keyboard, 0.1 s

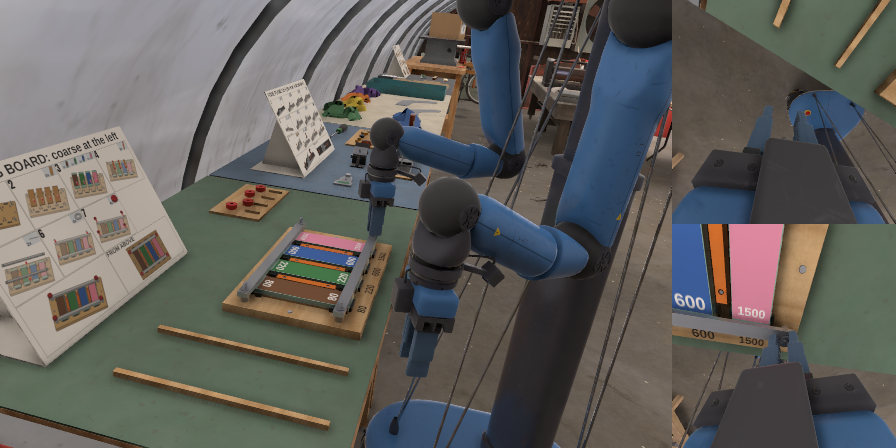R 133 467 1124, 0 100 0, -14 0 99, 15. L 147 436 593, -5 100 -3, -8 3 100, 32. Base. Camera 530, 3 38 92, 100 -9 0

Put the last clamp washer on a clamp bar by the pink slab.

R> f2 x15
